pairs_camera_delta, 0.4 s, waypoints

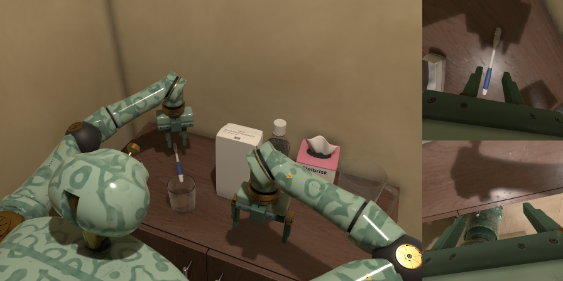R 116 209 876, 2 78 63, 91 24 -33, 110. L -112 6 1205, 1 78 63, 98 -12 14, 38. Camera 835, -2 -78 -63

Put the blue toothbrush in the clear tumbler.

R: position x=+0 y=+0 z=+0 | L: position x=-2 y=+53 z=+44 rotation rx=+0.0 ry=-0.4 rz=-0.3
